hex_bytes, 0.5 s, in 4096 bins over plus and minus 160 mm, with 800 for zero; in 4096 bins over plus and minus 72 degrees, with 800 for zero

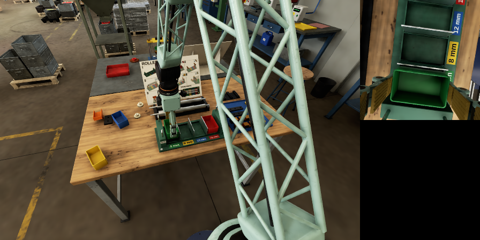R -51 649 599, 0 100 0, 25 0 -97, 108. Base. Head -15 45. Camera 738, 0 71 71, 100 0 0

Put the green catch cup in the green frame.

7FC80088C8008008006EE800800800800800
